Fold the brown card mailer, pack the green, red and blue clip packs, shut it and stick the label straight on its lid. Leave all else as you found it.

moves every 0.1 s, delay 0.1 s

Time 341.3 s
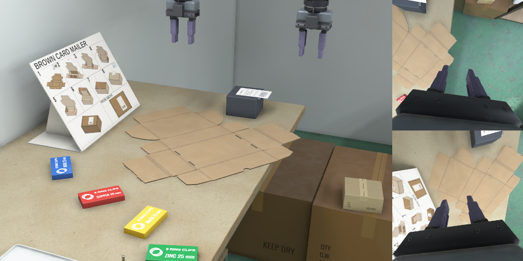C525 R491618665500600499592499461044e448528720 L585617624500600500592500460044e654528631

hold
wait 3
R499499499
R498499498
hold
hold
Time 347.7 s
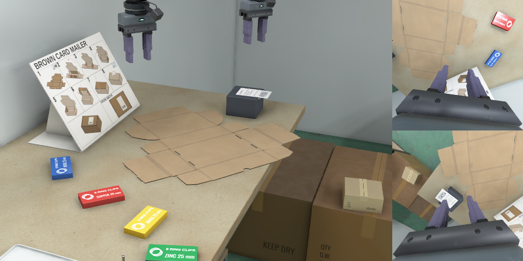C525 R549617665500600500414500448044e618528668 L461617611500600500414500448044e426528551

hold
hold
R494519487500500500526e489502501 L502522502501500499500e503502505
R488537473e478511499 L504545504501500498500e505512508
R486543468e476522496 L504552503501500498500e508524507
R487542469e477527494 L504552505502500498500e510531504
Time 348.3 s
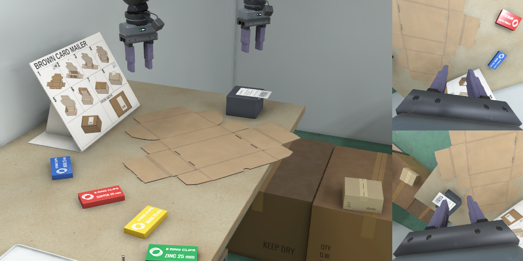C525 R546625659500600500414500448044e613530668 L462627612502600500414502448044e427530553

R487542470e479533490 L504552505502500498500
R486543469e479534488 L504552504
R486543469 L504552505502500498500
R486542470 L505552506
R486542470 L504552504502500498500
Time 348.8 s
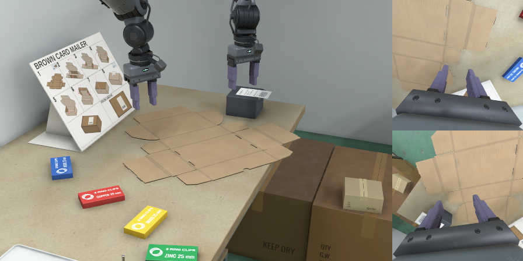C525 R537652640500600500414500448070e598551660 L464659615506600503415507448044e436550558

R487542470 L504552504
R487542470e476526478 L503552503501500499500e526527512
R488543472e476524476 L503549503e528525513
R490547480e481525474 L501533502501500500500e521518508
R495547488e486524474 L501516501
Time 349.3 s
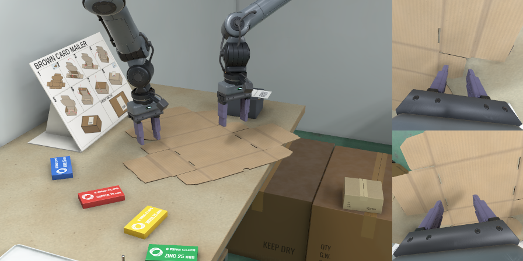C525 R530676625500600500414500448070e585566647 L466686617509600504415509448044e450564563

R498533495 L500507501
R499517500 L501506501
R500510501
R501509500
hold
